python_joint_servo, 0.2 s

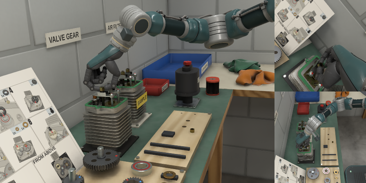R joints 64 30 -66 95 46 -72 38, 616 -14 994, 0 0 -100, 93 36 0, 2, tips 18 35 106, 19 58 108, 7 45 72, -10 41 64, -22 41 57. Torso joints 755. Base. Camera 175 746 1240, 38 -88 -28, -92 -39 -5
arm.servo_j([1.122, 0.524, -1.143, 1.657, 0.807, -1.260, 0.663])
arm.gripper.move(0.002)
arm.move_thumb(0.018, 0.035, 0.106)
arm.move_index(0.019, 0.058, 0.108)
arm.move_middle(0.007, 0.045, 0.072)
arm.move_ring(-0.010, 0.041, 0.064)
arm.move_little(-0.022, 0.041, 0.057)
torso.move(0.755)
base.move(0.000, 0.000, 0.000)

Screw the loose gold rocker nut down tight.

arm.servo_j([1.123, 0.523, -1.143, 1.658, 0.806, -1.261, 0.664])
arm.gripper.move(0.004)
arm.move_thumb(0.020, 0.033, 0.105)
arm.move_index(0.018, 0.061, 0.107)
arm.move_ring(-0.010, 0.041, 0.063)
arm.move_little(-0.021, 0.041, 0.057)
